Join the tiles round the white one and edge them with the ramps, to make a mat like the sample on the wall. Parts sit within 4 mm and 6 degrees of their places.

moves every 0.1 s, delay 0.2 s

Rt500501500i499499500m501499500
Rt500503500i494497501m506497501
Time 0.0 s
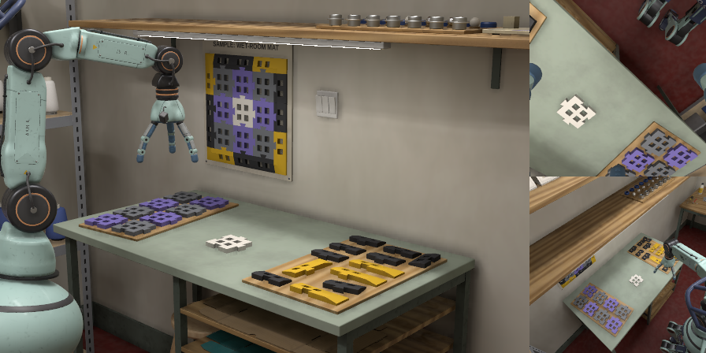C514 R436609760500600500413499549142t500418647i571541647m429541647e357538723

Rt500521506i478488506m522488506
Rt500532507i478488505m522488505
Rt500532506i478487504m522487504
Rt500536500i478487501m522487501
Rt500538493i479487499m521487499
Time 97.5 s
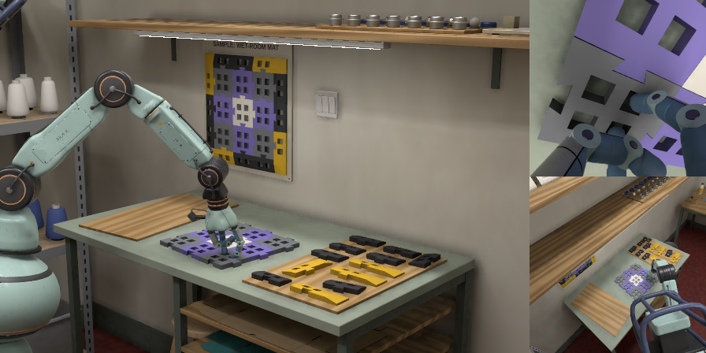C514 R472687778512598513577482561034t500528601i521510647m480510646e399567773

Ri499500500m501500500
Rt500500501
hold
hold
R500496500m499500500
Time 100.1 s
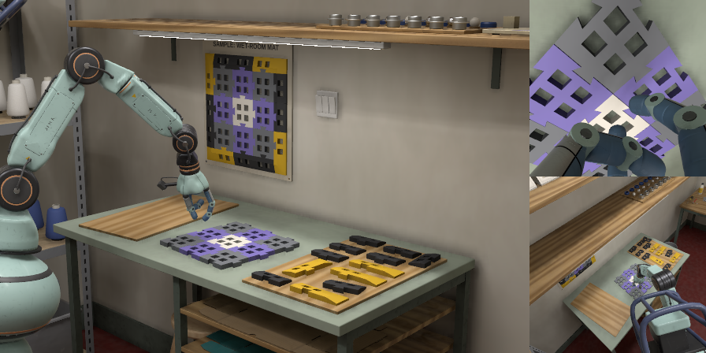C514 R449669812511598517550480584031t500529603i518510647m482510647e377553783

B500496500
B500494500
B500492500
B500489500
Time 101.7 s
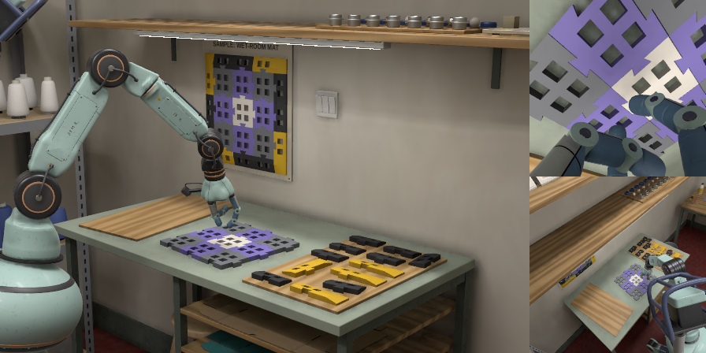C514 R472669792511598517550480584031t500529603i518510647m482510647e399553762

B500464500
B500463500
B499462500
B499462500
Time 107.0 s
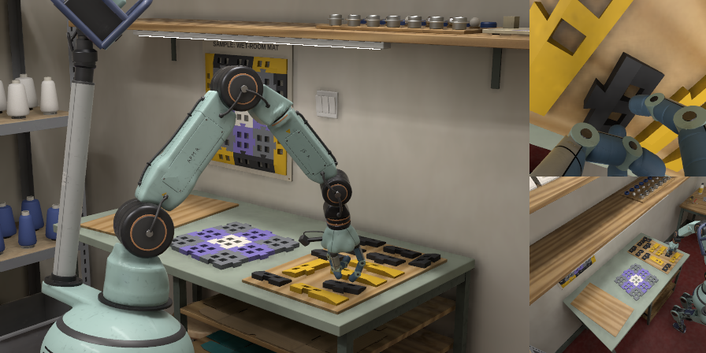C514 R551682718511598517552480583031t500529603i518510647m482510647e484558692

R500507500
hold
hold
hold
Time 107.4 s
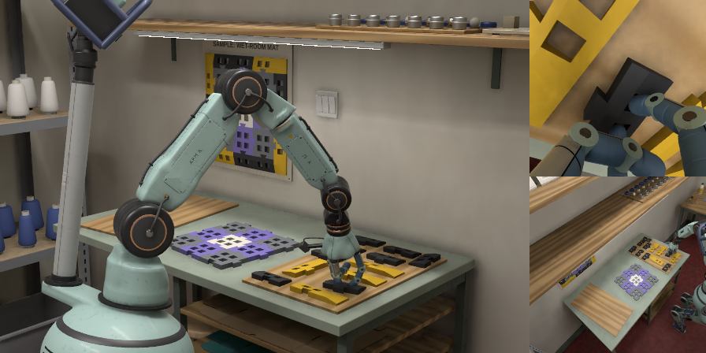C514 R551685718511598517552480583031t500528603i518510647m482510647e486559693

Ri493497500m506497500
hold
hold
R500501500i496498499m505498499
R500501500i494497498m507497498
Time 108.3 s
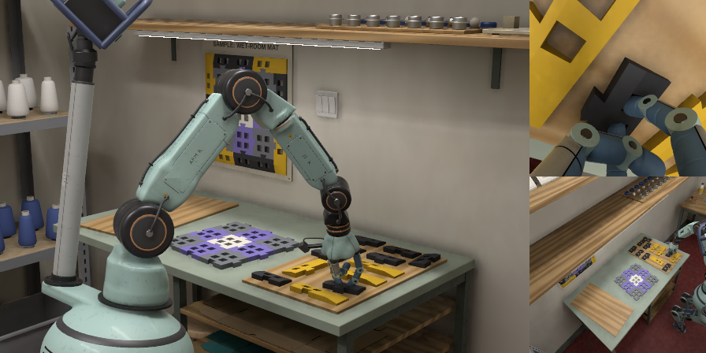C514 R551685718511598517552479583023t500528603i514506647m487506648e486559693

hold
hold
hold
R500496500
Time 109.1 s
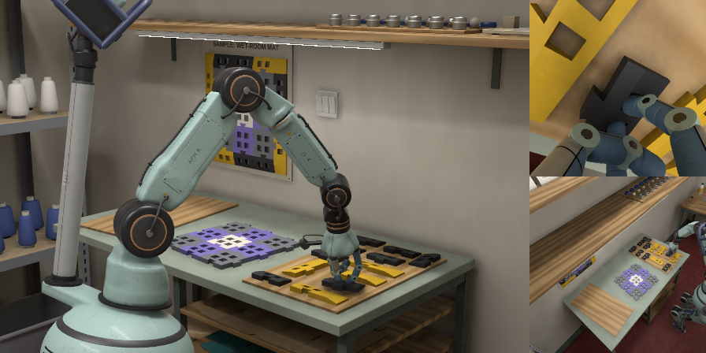C514 R550681718511598517551480583022t500529603i514505647m487505647e484557692

R482487509500482500500
R476490512500476500500
R471491515499472501500
R469492516499471501500
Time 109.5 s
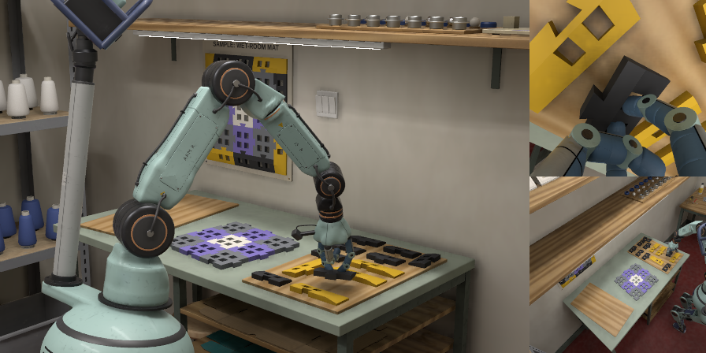C514 R542676722507598520529479593022t500528603i514505647m487505647e477553691

R469494515500471500500
R469495516500471500500
R468496516500471501500
R469496516500471501500
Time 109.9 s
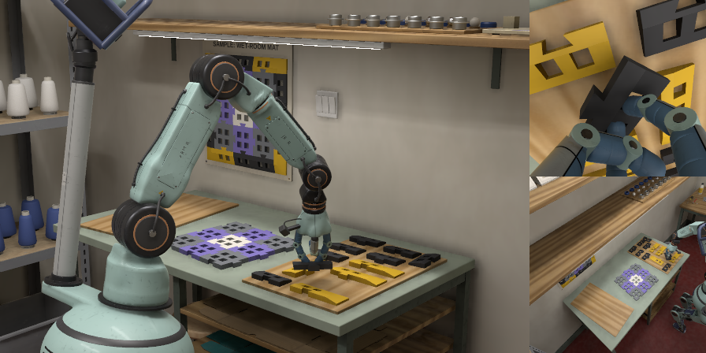C514 R528673729498598520486480597022t500529603i514505647m487505647e471550692

R469497516500471500500
R469498516500471500500
R468499517500471501500
R468500517500471501500
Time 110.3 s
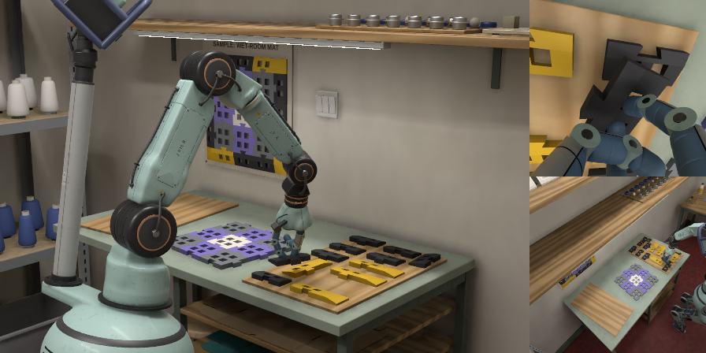C514 R514671737490598517445481581022t500528603i514505647m487505647e466549694

R468500516500471500500
R469500516500471500500
R469501517500471500500
R469502517500472500500
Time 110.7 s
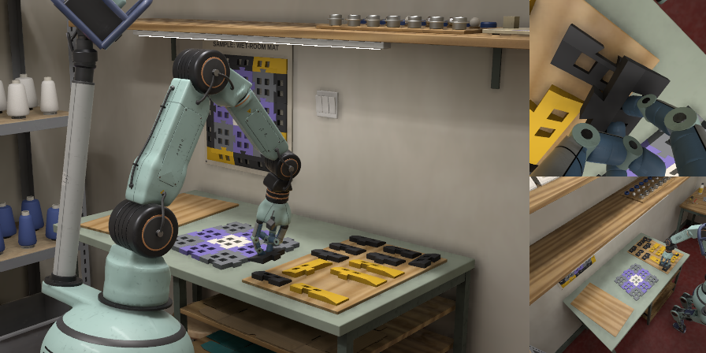C514 R499671744484598510415481549022t500529603i514505647m487505647e463548696

R467502517500471500500
R468502517500471501500
R469503516500471501500
R469505516500471500500
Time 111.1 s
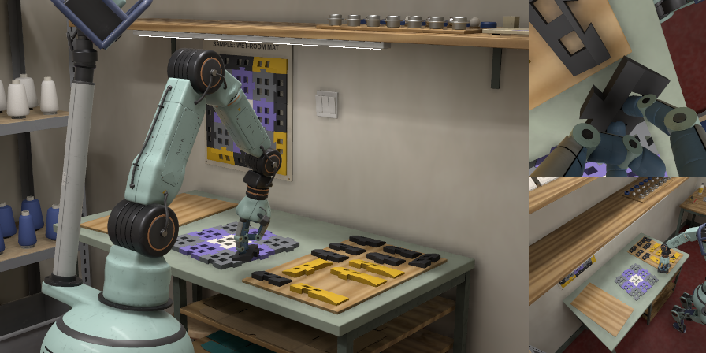C514 R485672751481598502402481508022t500528603i514505647m488505647e460549701

R468506517500471500500
R468506517500472500500
R469507516501473500500
R474508513501476501500
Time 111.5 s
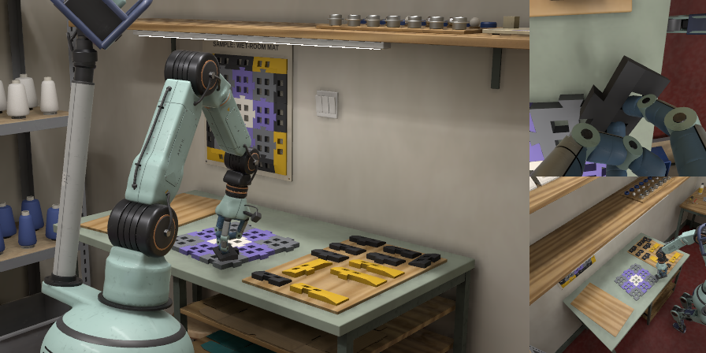C514 R471675758483598493408481465022t500529603i514505647m488505647e457551707

R480508510500481501500
R487507507500486500500
R493506504501491500500
R497503502
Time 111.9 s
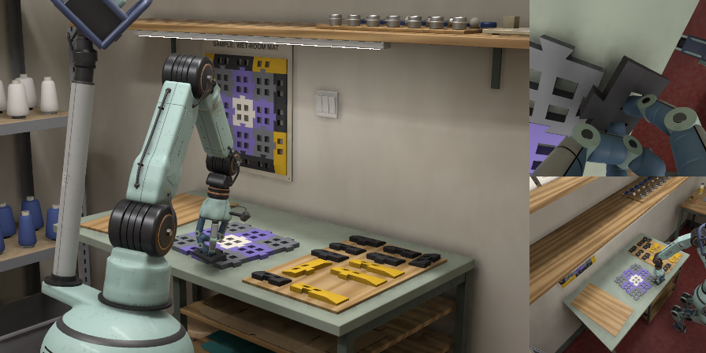C514 R462678763486598488423481439022t500528603i514505647m488505647e454553712

R499501500
R500500500500500500500
hold
R500500501
R496503505499500501500
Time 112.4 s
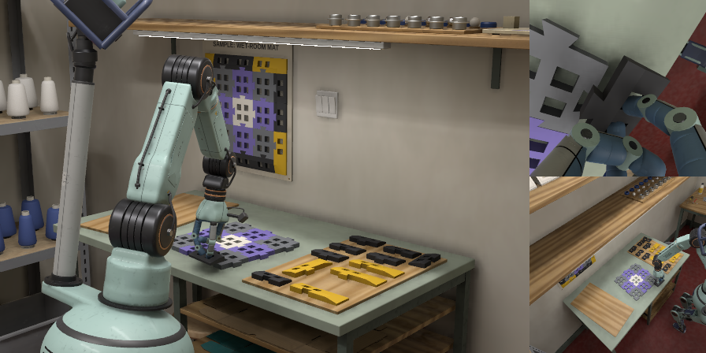C514 R461679763486598488425482436022t500529603i514505647m488505647e454553713

R492507510
R493507510499500500500
R496504506
R498504502
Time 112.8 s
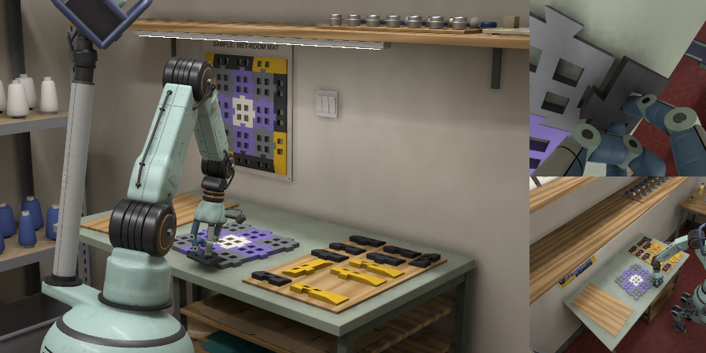C514 R458682767485598487426480436022t500528603i514505647m488505647e454556717

R499506501500500501500
R500507500
R501507500
R500506500
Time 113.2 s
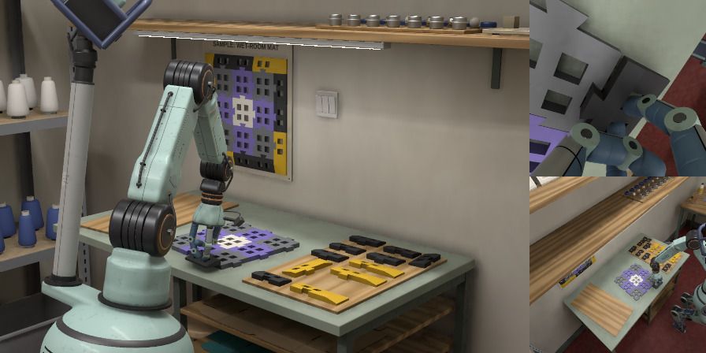C514 R458684767484598487426479436022t500529603i514505647m488505647e454557719

R500505500
R500505500
R500504500
R500502500
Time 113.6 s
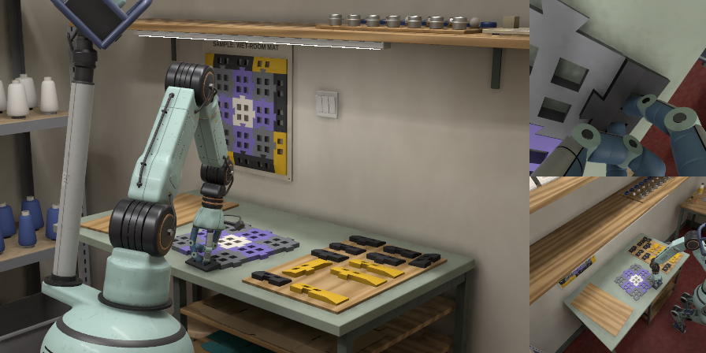C514 R458687767484598487426479436022t500528603i514505647m488505647e455558720

hold
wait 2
Ri504503500m494504500
Ri507504500m491505500
Ri510505500m492505499
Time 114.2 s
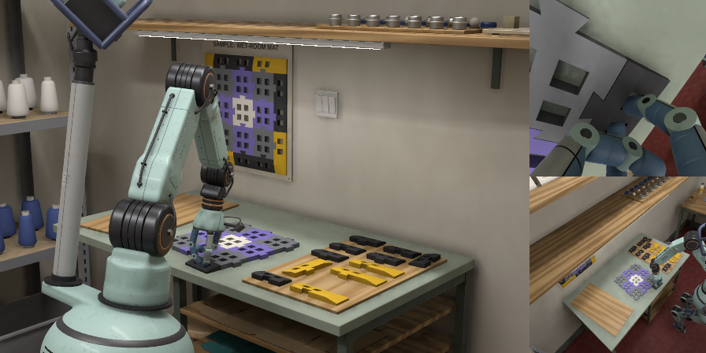C514 R458687767484598487426479436022t500528603i514505647m487506647e455559721

Ri506503500m494504500
Ri500501500m499501500
Ri496500500m502500501
Ri493500500m503499501
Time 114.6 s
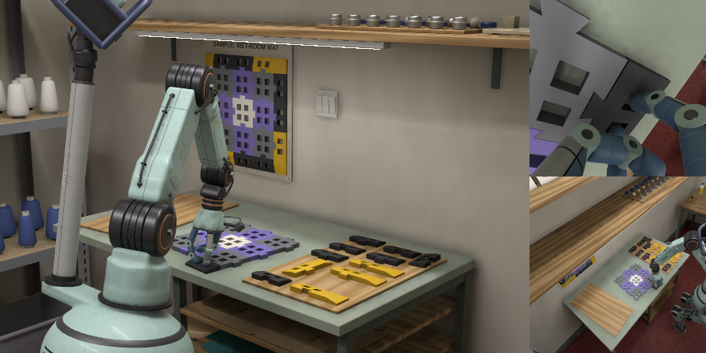C514 R458687767484598487426479436033t500529603i521510647m480510646e455559721

Ri497500500
Rm501500500
Ri502500500
Rm499501499
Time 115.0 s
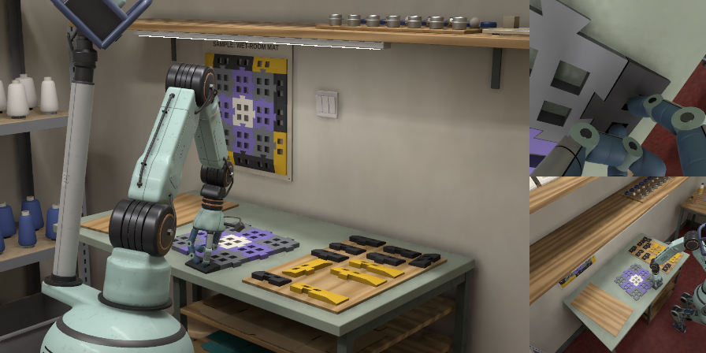C514 R458687767484598487426479436029t500529603i517510647m483510647e455559721

hold
hold
R500495500
R501489500
R505485501500502500500
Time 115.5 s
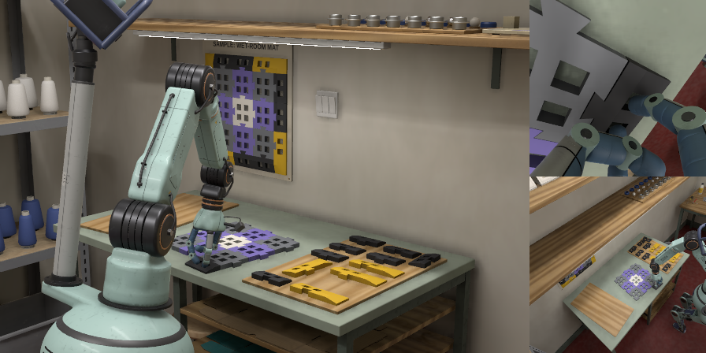C514 R458687767484598487426479436031t500528603i518510647m482510647e455558720

R512484502499505500500
R522486503499512501500
R531488504499519501500
R540489505499525502500
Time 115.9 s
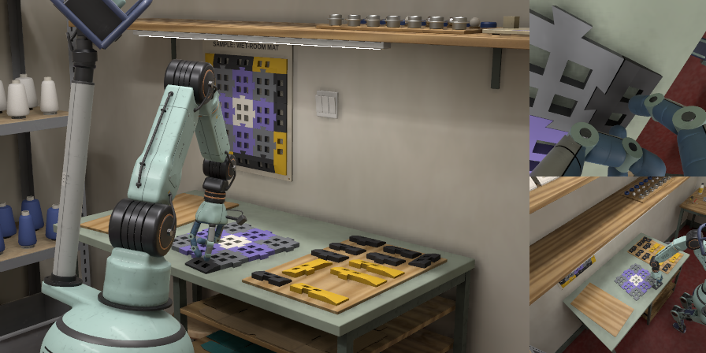C514 R462680768483598487422479441031t500529603i518510647m482511647e456556717

R546490506499530502500
R549492506499531502500
R550493507499531503500
R551494507500531503500
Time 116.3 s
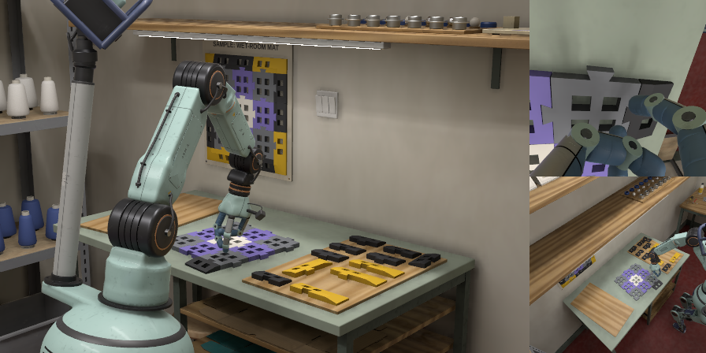C514 R480676770476597494406476476031t500529603i518510647m482511647e464558715

R551495506500531502500
R550496506501531502500
R549497507501530502500
R550498506501531502500
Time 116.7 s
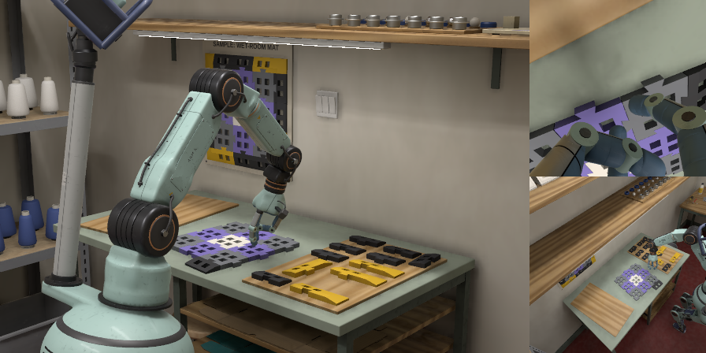C514 R502673773472596506407471522031t500528603i518510647m482511647e474563715

R550498506502531502500
R549498506502531501500
R549498507502531501500
R549499507503531501500
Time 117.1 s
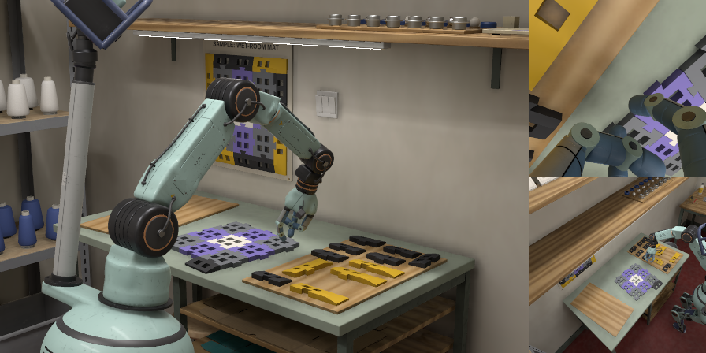C514 R524672776474594521428467561031t500529603i518510647m482511647e484569714

R549500507503530501500
R549500507503530500500
R548501507503531500500
R549501507503531500500
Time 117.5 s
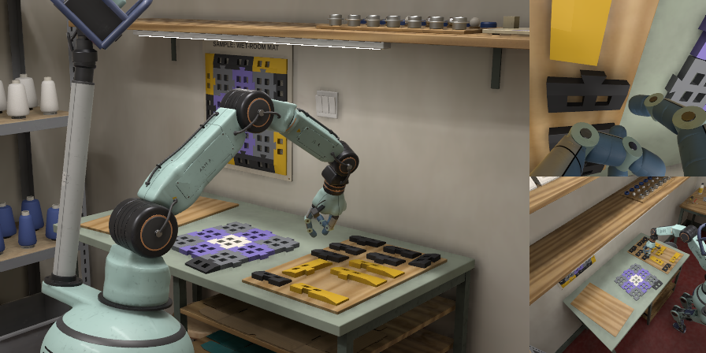C514 R546671780485593533464464586031t500528603i518510647m482511647e492576713

R549502507503531499500
R549503507503531499500
R549503508503531499500
R549504509503531498500
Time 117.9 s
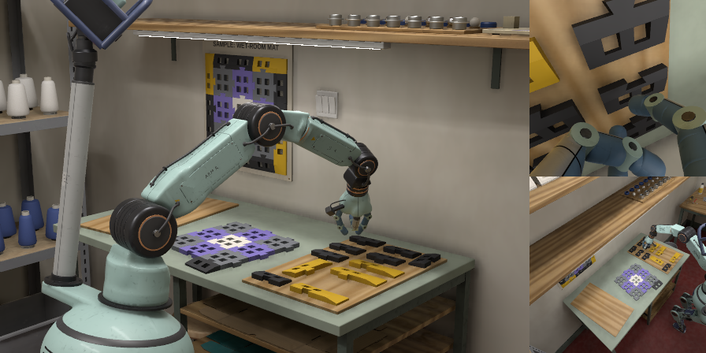C514 R568672783502592540507460591031t500529603i518510647m482511647e499585714

R547505509503530498500
R540506507503526498500
R533506506502521497500
R522506505501514498500
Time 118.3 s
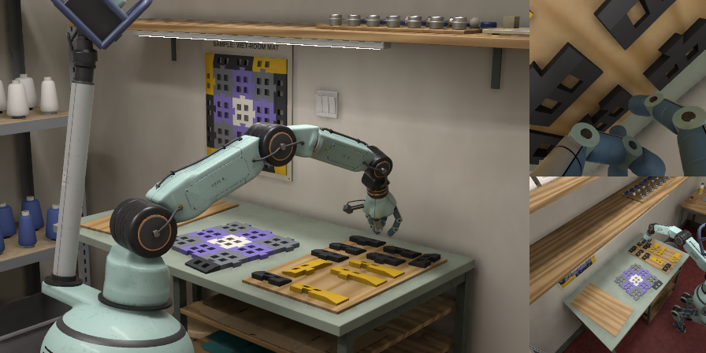C514 R590674786521590538546457578031t500528603i518510647m482511647e505600717

R513506503501509499500
R506504502500505499500
hold
R500500501500500499500
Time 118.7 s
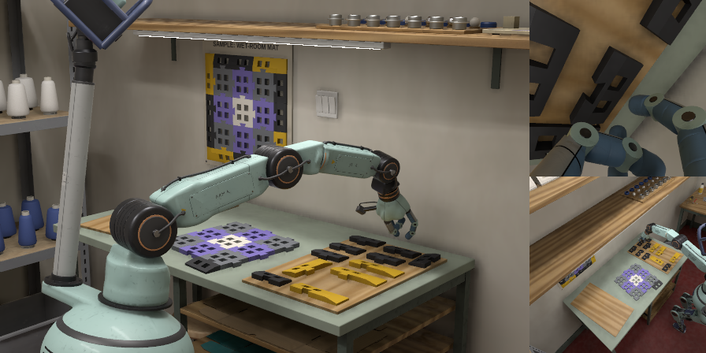C514 R599676787530589534560455566031t500529603i518510647m482511647e507610719

R500499500
hold
hold
R500508499500501500500
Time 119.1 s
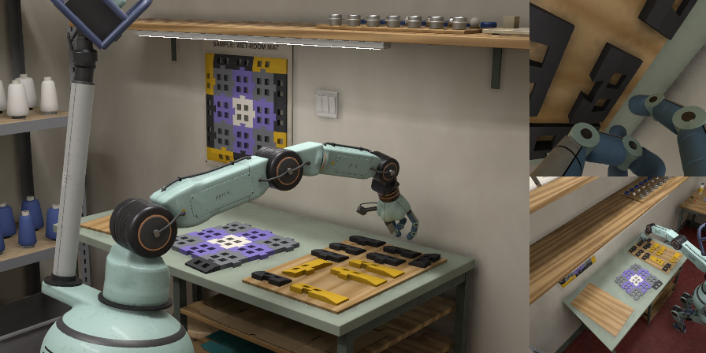C514 R599676787531589534560454566031t500529603i518510647m482511647e507609719

R499514498
R499514498500501501500
R499512498500501501500
R500512499500501500500
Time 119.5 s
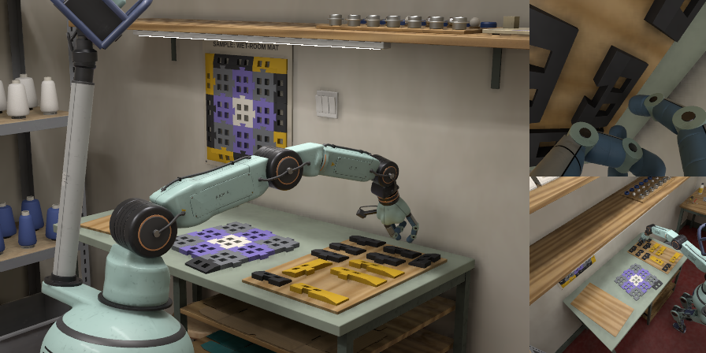C514 R598680786531589534560454565031t500528603i518510647m482511647e507610719

R500511500
R500509500
R500507500
hold
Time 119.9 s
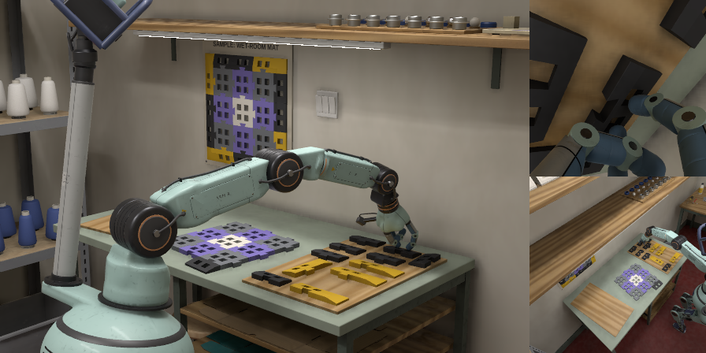C514 R598685786531589533561455565031t500529603i518510647m482511647e507612719

hold
hold
hold
Ri494497499m506496500
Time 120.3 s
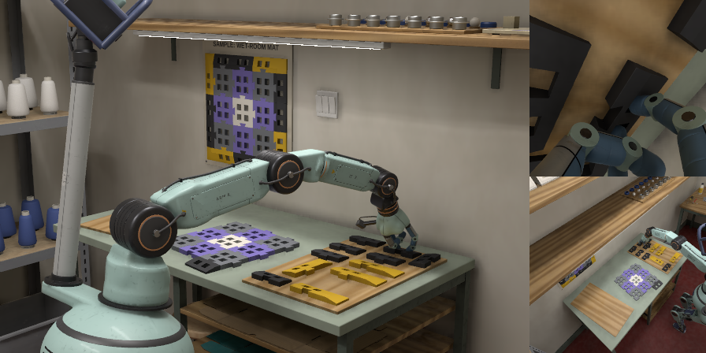C514 R598686786531589533561455565031t500528603i518510647m482511646e507612719

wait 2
Ri496498500m505498500
R500501500i494497499m507497499
Ri491497499m509497498
Ri489497497m511496496
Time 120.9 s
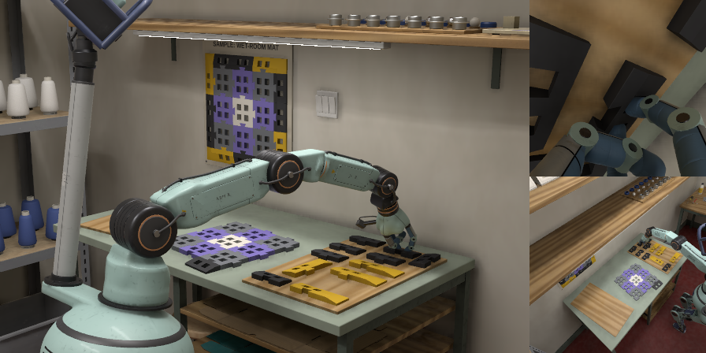C514 R598686786531589533561455565024t500528603i514507648m486507648e507612719

Ri487497495m512496494
Ri486497493m514497493
hold
hold
hold
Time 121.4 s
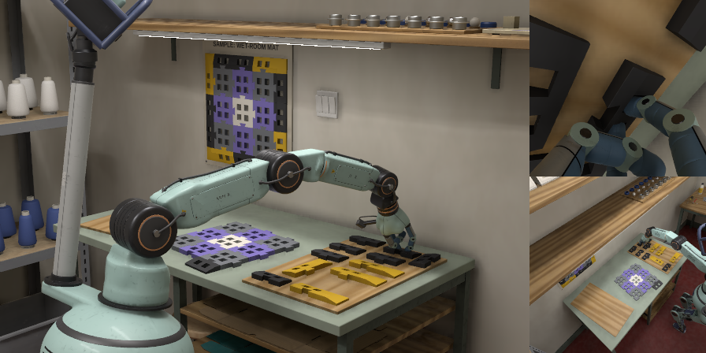C514 R598686786531589533561454565023t500529603i513506648m487506648e507612719

R500497500
R499491500
R497485502
R492482506
R483483512
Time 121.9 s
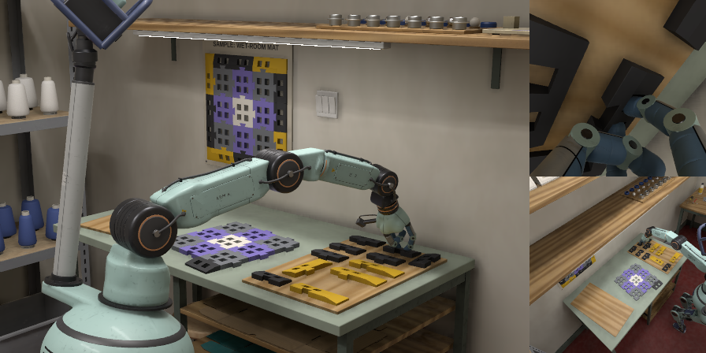C514 R598684786531589533561455565022t500529603i513506648m487506647e507609719

R473485518500501500500
R464488523
R458490528499501501500
R456492530499501501500
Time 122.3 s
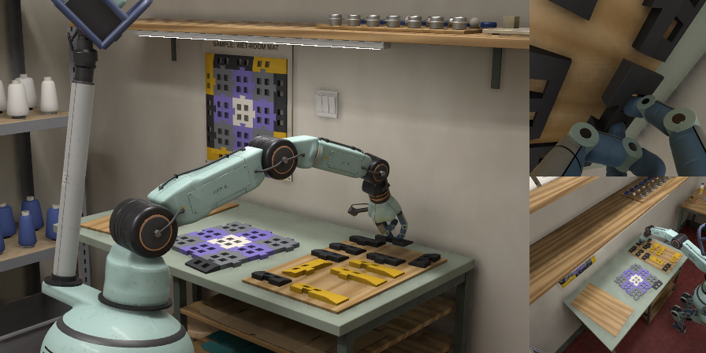C514 R589677793531589533562454564022t500528603i513506648m487506647e500598722

R456494531500501500500
R456495530500501500500
R456496529500501501500
R456497530500502501500
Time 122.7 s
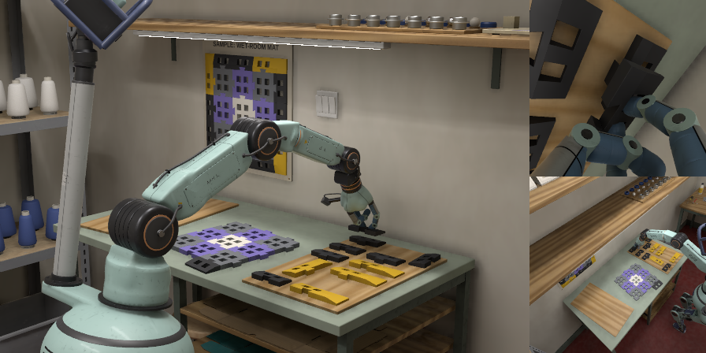C514 R570674806532589532563455563023t500529603i513506648m487506647e490590728

R456498530
R456500530
R455500531500501501500
R455501531
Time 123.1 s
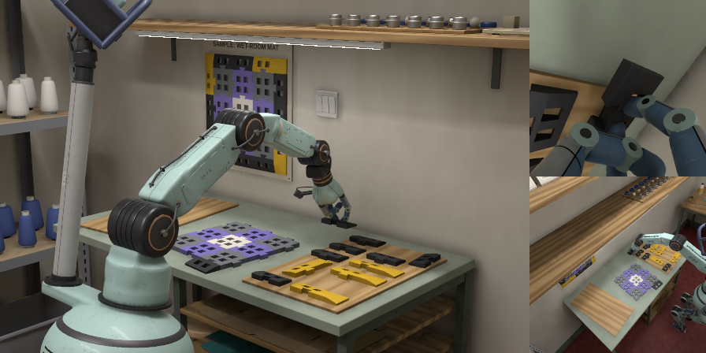C514 R550673819532590531565456562022t500528603i513506648m487506647e480588734

R456501530500501500500
R456502530500501500500
R456503530500501500500
R456505530500501500500
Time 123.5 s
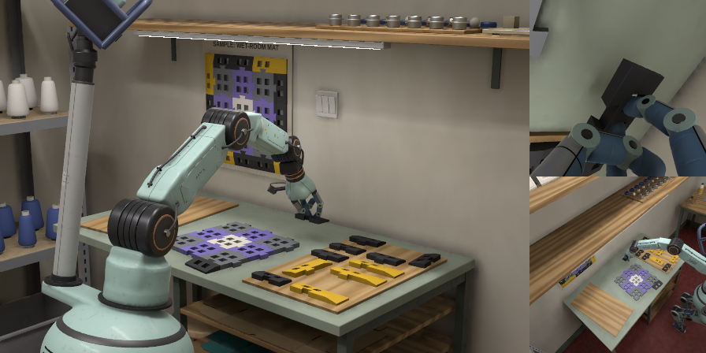C514 R531673832532590530566456561022t500529603i513506648m487506647e471590741

R456505531500502500500
R457507530
R458509529500501501500
R464509524
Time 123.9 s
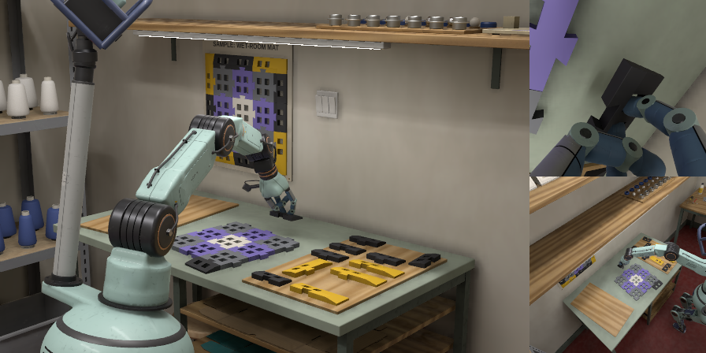C514 R511675846533590529567456559022t500528603i513506648m487506647e462598749

R472509519501501500500
R481508513
R489507508
R496504504500500500500
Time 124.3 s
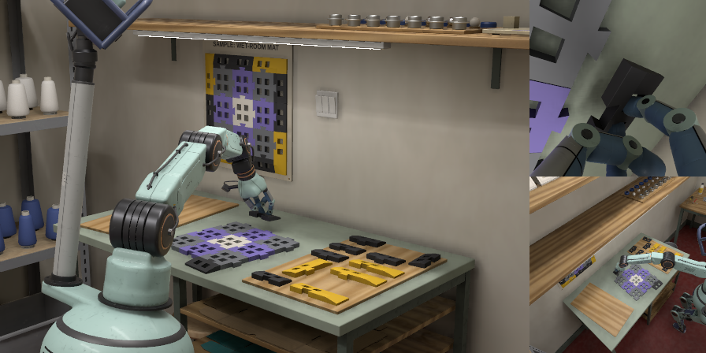C514 R497679856533590529569456558022t500529603i513506648m487506647e455609754

hold
hold
hold
R495501502
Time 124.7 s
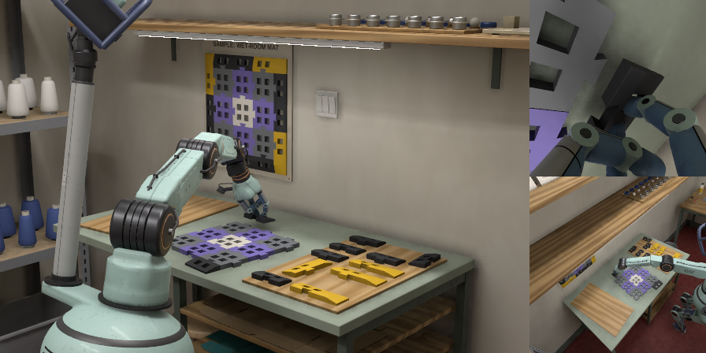C514 R495681857533590529569456558022t500528603i513506648m487506647e454611755

R489503505501499500500
R486505505502499499500
R488504504502500499500
R491502504502500500500
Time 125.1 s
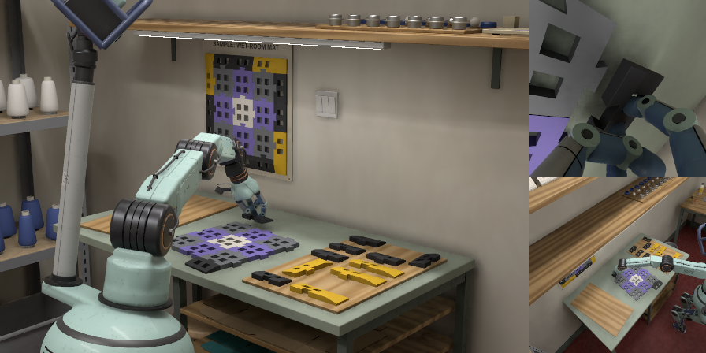C514 R492682858533590530568456558022t500529603i513506648m487506647e452611756

R495503502
R497504501
R499506500
R500507500
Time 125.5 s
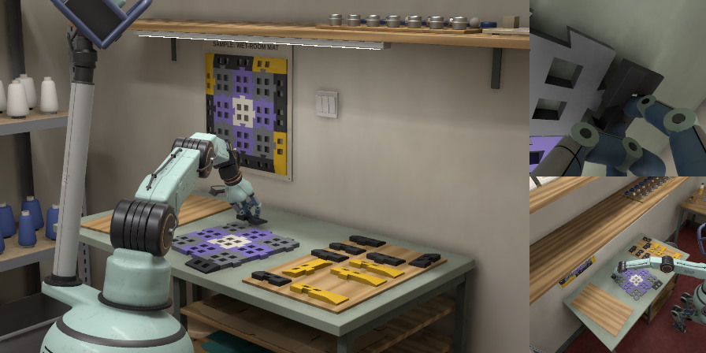C514 R489683860533589532568454557022t500528603i513506648m487506647e451611756

R500507500
R500506500
R500505500
R500505500
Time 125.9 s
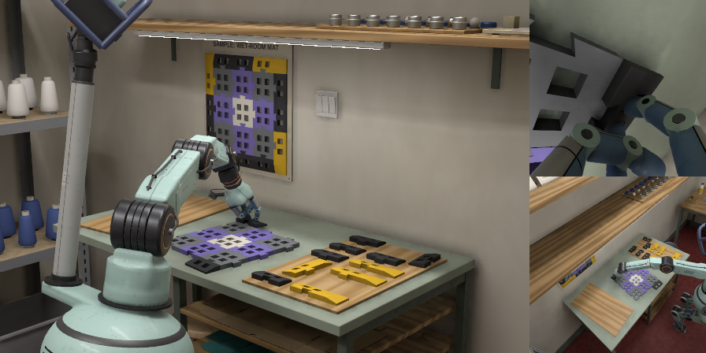C514 R488686860533589532568454557022t500529603i513506648m487506647e451612756

R500504500
R500502500
hold
hold
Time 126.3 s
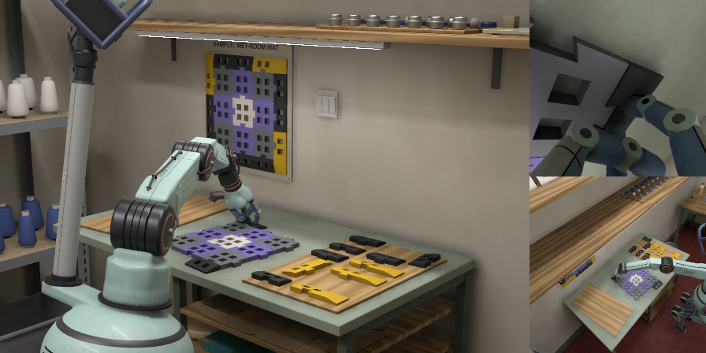C514 R488688860533589532568454557022t500528603i513506648m487506647e451613756

Ri506504500m494504500
Ri509505500m491505500
Ri508505499m492505499
Ri506504500m494504500
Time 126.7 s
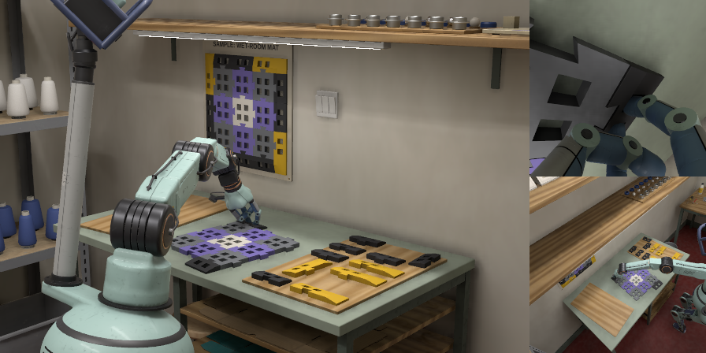C514 R488688860533589532568454557028t500529603i517508647m483508647e451613756

Ri500501500m500501500
Ri498500500m502500500
Ri497499500m503499500
hold
hold
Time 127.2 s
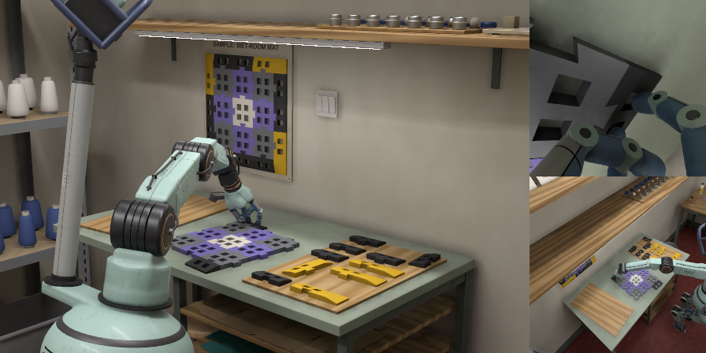C514 R488688860533589532568454557034t500529603i520511647m480511647e451613756

hold
hold
R500495500
R501490499
R503486495
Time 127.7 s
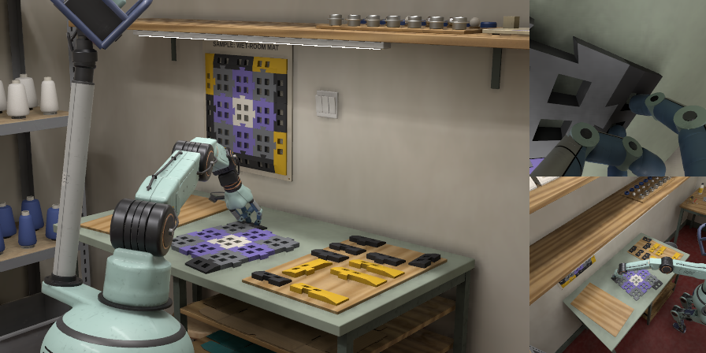C514 R488688860533589532568454557031t500529603i519510647m481510647e451613756

R507483491500499500500
R513483483499499501500
R520485474498499502500
R526487465498499502500
